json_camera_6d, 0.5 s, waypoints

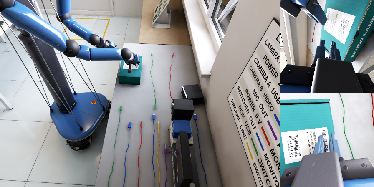R -25 -224 1350, 29 9 95, 95 -14 -28, 14. L -130 -280 1354, 84 41 36, -54 53 66, 14. Base. Camera 1720, 1 -66 -75
{"right": {"position": [-0.025, -0.224, 1.350], "rotation": [-0.109, -0.987, 0.122, 0.950, -0.140, -0.279], "gripper": 0.014}, "left": {"position": [-0.130, -0.280, 1.354], "rotation": [-0.078, 0.747, -0.661, -0.541, 0.525, 0.657], "gripper": 0.014}, "base": [0.000, 0.000, 0.000]}

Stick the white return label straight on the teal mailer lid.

{"right": {"position": [-0.060, -0.224, 1.364], "rotation": [-0.111, -0.986, 0.123, 0.949, -0.142, -0.280], "gripper": 0.014}, "left": {"position": [-0.096, -0.336, 1.364], "rotation": [-0.078, 0.749, -0.658, -0.532, 0.527, 0.663], "gripper": 0.040}, "base": [0.000, 0.000, 0.000]}
